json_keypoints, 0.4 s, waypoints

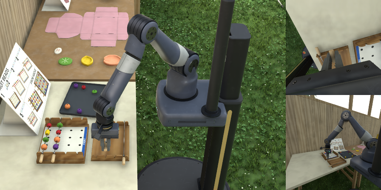R 406 311 103, 0 0 -100, 100 -1 0, 13. Base. Camera 316 1633 1376, -4 -80 -60, -100 3 2
{"arm": {"points": [405.4, 310.8, 223.2, 389.5, 311.0, 103.1, 422.2, 310.8, 103.3]}, "base": [0.0, 0.0, 0.000]}

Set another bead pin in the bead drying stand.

{"arm": {"points": [564.8, 317.7, 216.2, 555.3, 317.7, 96.2, 575.3, 317.6, 96.3]}, "base": [0.1, -0.1, 0.000]}
